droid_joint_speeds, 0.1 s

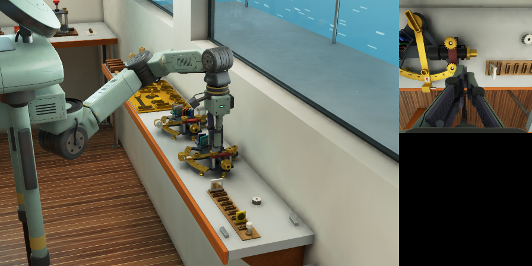R joints -29 112 71 99 64 103 109, 638 -205 131, 1 -1 -100, -10 -99 1, 3. Torso joints 587. Base. Camera -29 -1547 776, 38 84 -38, 91 -41 1

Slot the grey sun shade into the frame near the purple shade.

[-0.62, -0.17, -0.19, 0.13, 0.08, 0.16, 0.46, 1.00, 0.001, 0.000, 0.000, 0.00]
